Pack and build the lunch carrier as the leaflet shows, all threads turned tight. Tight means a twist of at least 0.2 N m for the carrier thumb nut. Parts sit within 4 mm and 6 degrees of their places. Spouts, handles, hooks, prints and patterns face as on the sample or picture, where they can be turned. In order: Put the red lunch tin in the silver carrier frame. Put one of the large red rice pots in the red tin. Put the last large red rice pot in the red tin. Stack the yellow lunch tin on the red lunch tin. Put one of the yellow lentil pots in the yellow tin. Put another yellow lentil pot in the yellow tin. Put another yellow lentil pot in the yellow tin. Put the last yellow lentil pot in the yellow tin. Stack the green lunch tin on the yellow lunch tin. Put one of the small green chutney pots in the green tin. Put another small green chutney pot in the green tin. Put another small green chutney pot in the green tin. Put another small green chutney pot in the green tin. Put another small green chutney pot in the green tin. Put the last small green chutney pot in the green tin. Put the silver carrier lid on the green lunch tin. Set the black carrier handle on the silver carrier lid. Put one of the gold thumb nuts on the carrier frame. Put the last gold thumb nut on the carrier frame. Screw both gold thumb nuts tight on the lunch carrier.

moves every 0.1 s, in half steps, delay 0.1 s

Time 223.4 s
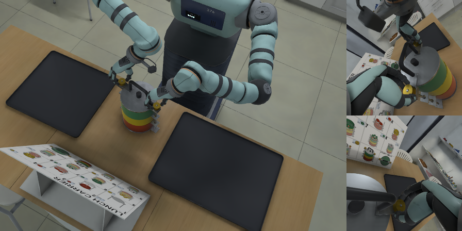C560 R471735422500600500403500475023t511522604i521558606m505558605e446675482 L503735398500600499599500513023t516478604i520443605m505442606e591722409

R500498504500412500500 L502498502500448500500e500492500
R500498504500402500500 L500498504500428500500
R500498504500400500500m500498500 L500496504500410500500
R500498504500400498500 L500496504500402500500t499501500
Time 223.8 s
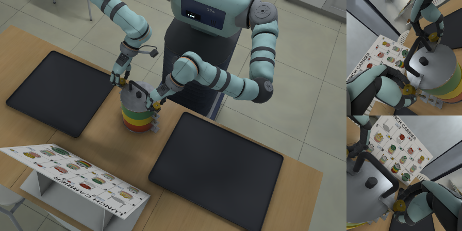C560 R471735423499600501440500420025t512521604i521559606m505559605e436677494 L503735398500600500583500556025t515479604i520441605m505441606e592719408

R500496502500404498500 L500496502500402500500
R500496502498418498500 L500496502500400500500
R500496502498436498500t501502500i499498499m500501500 L502496502500404502500t498498500i500503500m501504500
R502496500498458500500t501504500 L502494502498422502500t499496500i500506500m501506500e446446520
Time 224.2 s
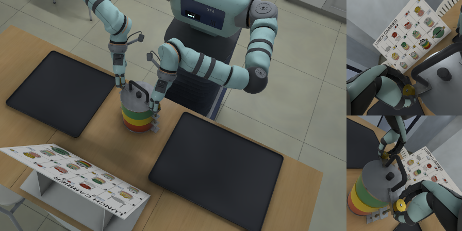C560 R470735423500600500502500400024t512521604i521559606m505558605e428683506 L502735398501600500523500597026t514479604i520441605m505441606e583706409

R502496500498478500500 L502494502500446500500t499496500
R504496500500496500500t501501500i499498500m500499500 L504496502500490500500t500499500i500501500m500502499
R504498502500514500500t501506498i499496499m500496499 L504496502500534502500t501493499i499503499m499504498
R504498502500534500500t501510497i499494499m500494498 L504498502502568500500t502487496i498506497m499507496
